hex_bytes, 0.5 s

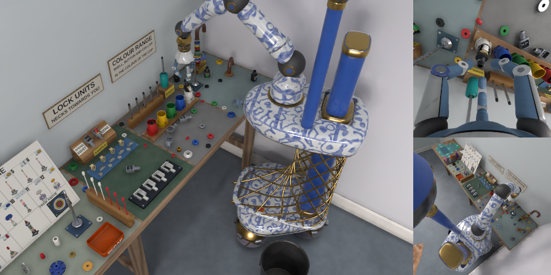R -102 1214 1587, 1 100 -1, -66 -1 -75, 37, tips 0 -27 146, 23 13 147, -22 13 147. Base. Camera 1376, 0 72 69, 100 0 0

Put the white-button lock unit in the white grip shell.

78B7FC883810B437EFBDB800800800800800800800800800800800800
